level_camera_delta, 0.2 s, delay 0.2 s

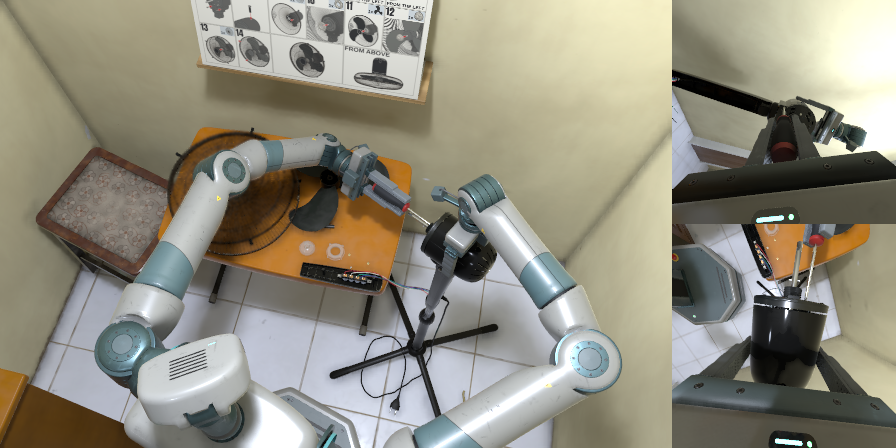R 250 1276 543, 3 100 -1, 67 -1 74, 108. L 123 1334 698, 74 -6 -67, 28 -87 39, 30. Base. Camera 2259, -3 90 44, 100 3 0

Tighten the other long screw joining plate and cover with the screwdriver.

R500500501500500500490 L505500495500500500471 B500500500
